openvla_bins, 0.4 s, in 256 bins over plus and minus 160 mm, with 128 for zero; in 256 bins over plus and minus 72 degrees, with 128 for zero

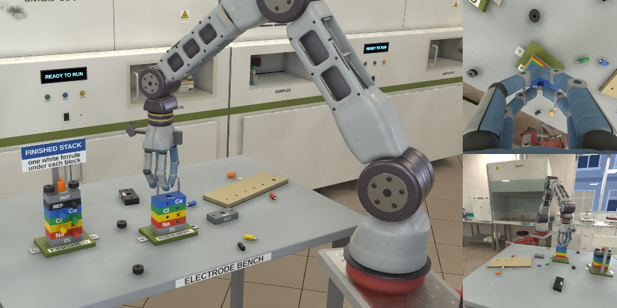R -170 69 1532, -2 95 32, 30 -30 91, 0, tips 18 -8 146, 18 5 147, -18 12 147, -18 -12 147. Base. Camera 699, 3 -95 -32

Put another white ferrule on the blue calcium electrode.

129 133 130 128 128 128 0 128 128 128 128 128 128 128 128 128 128 128 128 128 128 128
